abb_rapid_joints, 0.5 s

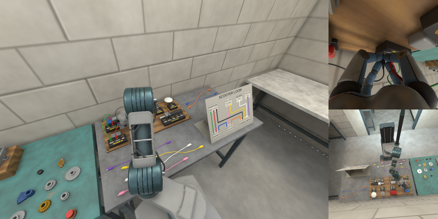R joints -39 61 30 117 -38 1 -89, 677 137 913, 60 42 -68, -1 85 52, 16, tips 0 -16 156, 15 0 155, 0 20 157, -19 0 157. Torso joints 576. Base. Head -28 42. Camera 14 124 1555, 65 -34 -67, -46 -89 0
MoveAbsJ [-39.5,60.7,29.8,117.4,-37.9,1.3,-89.1], vmax, fine, tool0;
g_MoveTo 16.4;
Set_thumb [0.0,-15.6,156.2];
Set_index [14.7,0.0,155.3];
Set_middle [0.0,19.9,156.9];
Set_ring [-19.2,0.0,156.7];
Set_torso [576.1];
Set_base [0.0,0.0,0.0];
Set_head [-27.7,42.4];

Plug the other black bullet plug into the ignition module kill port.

MoveAbsJ [-39.5,60.5,30.5,117.3,-37.6,0.8,-89.2], vmax, fine, tool0;
g_MoveTo 13.7;
Set_thumb [0.0,-16.2,155.9];
Set_index [15.2,0.0,155.8];
Set_middle [0.0,16.4,155.3];
Set_ring [-16.2,0.0,155.4];
Set_base [0.1,0.0,0.0];
